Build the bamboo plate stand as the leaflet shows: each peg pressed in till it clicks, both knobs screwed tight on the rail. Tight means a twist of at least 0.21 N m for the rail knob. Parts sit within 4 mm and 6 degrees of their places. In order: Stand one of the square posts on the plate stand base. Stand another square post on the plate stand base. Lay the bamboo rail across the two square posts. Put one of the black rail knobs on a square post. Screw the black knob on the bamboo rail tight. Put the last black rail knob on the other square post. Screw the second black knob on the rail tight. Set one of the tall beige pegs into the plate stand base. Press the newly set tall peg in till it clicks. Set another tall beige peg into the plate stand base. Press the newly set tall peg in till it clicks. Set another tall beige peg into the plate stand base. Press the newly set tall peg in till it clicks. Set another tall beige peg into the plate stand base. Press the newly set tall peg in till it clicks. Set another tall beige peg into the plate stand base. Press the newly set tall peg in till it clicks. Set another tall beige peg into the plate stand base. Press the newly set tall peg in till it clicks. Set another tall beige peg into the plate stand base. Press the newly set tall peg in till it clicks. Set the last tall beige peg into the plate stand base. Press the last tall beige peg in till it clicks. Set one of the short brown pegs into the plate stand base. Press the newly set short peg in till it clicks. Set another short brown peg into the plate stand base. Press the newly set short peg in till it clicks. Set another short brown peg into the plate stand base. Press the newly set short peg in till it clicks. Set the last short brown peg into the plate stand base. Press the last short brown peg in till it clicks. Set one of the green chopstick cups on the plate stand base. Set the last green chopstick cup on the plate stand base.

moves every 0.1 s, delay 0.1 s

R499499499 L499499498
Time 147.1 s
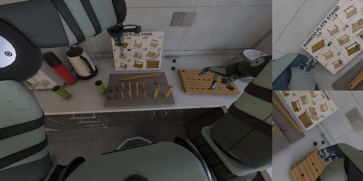C557 R592593327500600500483499599081t513490603i518589604m503590605r489590602e555505276 L480571363500600500517499401081t513510603i518411604m503411605r489410602e453517275 E490556

R499497499 L499497498
R499491499e500492501 L499491499e501493502
R499482498e501483502 L499483499e500484502
R499476498e500478501 L499477498e501479501
R499472498e498478499 L499473498e503479500
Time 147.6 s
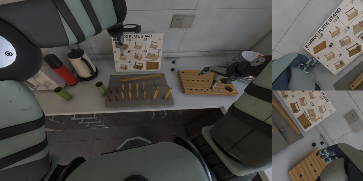C557 R592593327500600500483500599081t513490603i518589604m503590605r489590602e555506275 L480570363500600499517499401081t513510603i518411604m503411605r489410602e454518275 E490556

R499473499e499479499 L499474498e503480501
R499477499e500480500 L499477499e501481501
R499481499e501481502 L499481499e500482502
R499481499e501481502 L499481499e500481502
R499480499e501481502 L499480498e500481501
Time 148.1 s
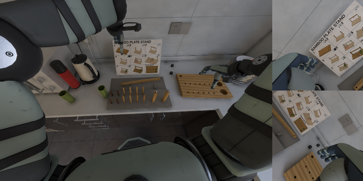C557 R592592327500600500483500599081t513490603i518589604m503590605r489590602e554506274 L480569363500600499517499401081t513510603i518411604m503411605r489410602e454518275 E490556

R500483498e502482504 L499483498e500482502
R500490498e503487505 L499490498e499487503
hold
hold
hold
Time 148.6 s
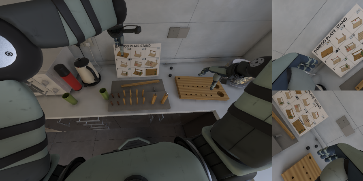C557 R592594327500600500483500599081t513490603i518589604m503590605r489590602e555505276 L480571363500600499517499401081t513510603i518411604m503411605r489410602e453517276 E490556

hold
hold
hold
Ri501500500r500491501
Rm501500500r500464495
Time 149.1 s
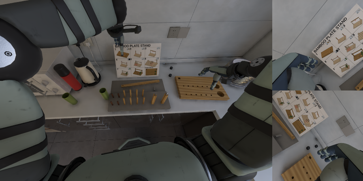C557 R592593327500600500483500599081t513490603i518589604m503590605r489590602e555505276 L480571363500600499517499401081t513510603i518411604m503411605r489410602e453517275 E490556

Ri502500500m502500500r502447473
Rr502457456
Rr502481464
Rr501496482
Rr500499494
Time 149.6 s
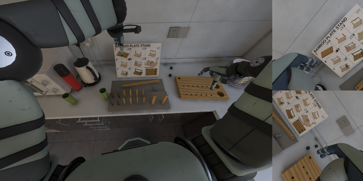C557 R592593327500600500483500599081t513490603i520589604m505590605r491533561e555505275 L480571363500600499517499401081t513510603i518411604m503411605r489410602e453517275 E490556

Rr500500495
Le504499498
Rr500501498 Le508496494
Le511495491
R499499498 Le512495491
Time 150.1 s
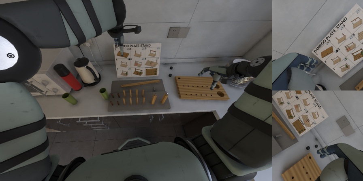C557 R592593327500600500483500599081t513489603i520589604m505590605r491534556e555505275 L480571363500600499517499401081t513510603i518411604m503411605r489410602e455516274 E490556

Le513496492
Le513497492
L495497499e510498494
L488491500501499500500
L477489501500497499500
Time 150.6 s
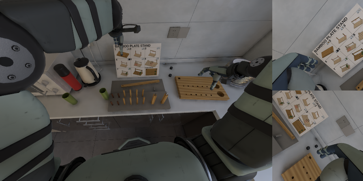C557 R592593327500600500483500599081t513489603i520589604m505590605r491534556e555505276 L479570363500600499517499401081t513510603i518411604m503411605r489410602e461513269 E490556

L463489501500496499500
L453493500500495500500
L446497498500494500500
L445500495500493500500
L445501491500493500500
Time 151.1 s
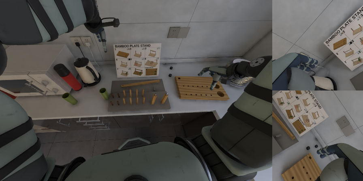C557 R592593327500600500483500599081t513489603i520589604m505590605r491534556e555505276 L457567364501600499526499403081t513510603i518411604m503411605r489410602e452511267 E490556

L445502488501493500500
L446503485501494500500
L447504482500493500500
L448505479500493500500
L450505476500493501500
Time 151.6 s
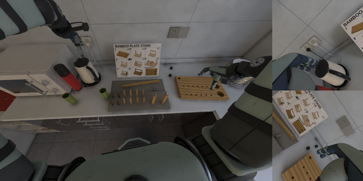C557 R592593327500600500483500599081t513489603i520589604m505590605r491534556e555505276 L428569357501600500539500408081t513510603i518411604m503411605r489410602e439508262 E490556

L451506473500493501500
L453506470500493500500
L455507467500492500500
L457508465500492500500
L459508463500493500500
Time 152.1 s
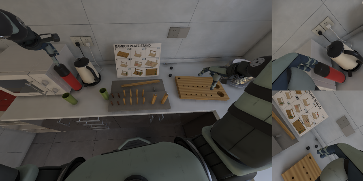C557 R592593327500600500483500599081t513489603i520589604m505590605r491534556e556505276 L402572342500600500551500414081t513510603i518411604m503411605r489410602e428505252 E490556

L463509463499493500500
L471509468499494500500e508495489
L477507472500495500500e530492501
L480506471500494501500e533493505
L478509463500493500500e525495503
